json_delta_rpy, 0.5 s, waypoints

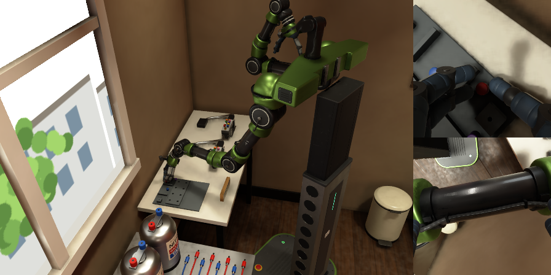R 276 -196 1551, 0 0 -100, 100 0 0, 126, tips 0 -75 146, 12 74 147, -12 74 147. L 651 389 887, -1 57 -82, 90 -35 -25, 15, tips 0 16 145, 12 -16 146, -12 -16 146. Base. Camera -663 1274 2261, 60 -56 -58, -71 -70 -5

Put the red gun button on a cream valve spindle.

{"right": {"position": {"x": -0.2, "y": 0.0, "z": 0.0}}, "left": {"position": {"x": -1.9, "y": 1.3, "z": -9.7}, "rotation": {"roll": 0.0, "pitch": 0.1, "yaw": 3.5}, "thumb": {"thumb_x": 0.0, "thumb_y": 1.6, "thumb_z": 0.7}, "index": {"index_x": 0.0, "index_y": 0.4, "index_z": 0.8}, "middle": {"middle_x": 0.0, "middle_y": 0.4, "middle_z": 0.8}}, "base": {"forward": -0.2, "left": 0.0, "turn_left": 0.0}}
